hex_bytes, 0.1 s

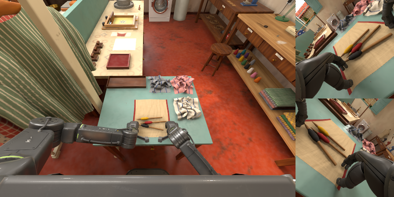R 122 680 246, 0 100 -1, 0 1 100, 33, tips 13 17 104, 20 62 105, 5 62 105, -8 34 56, -18 34 49. L -69 680 246, 0 100 -1, 0 -1 -100, 33, tips 12 -16 104, 20 -62 105, 5 -63 105, -8 -34 55, -18 -33 50. Base. Head 0 54. Camera 1500, 0 81 58, 100 0 0

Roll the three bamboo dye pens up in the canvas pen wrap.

800800800800800800978800800800800800800800800800800800800800800800800800800800800800966800800800800800800800800800800800800800800800800800800800800
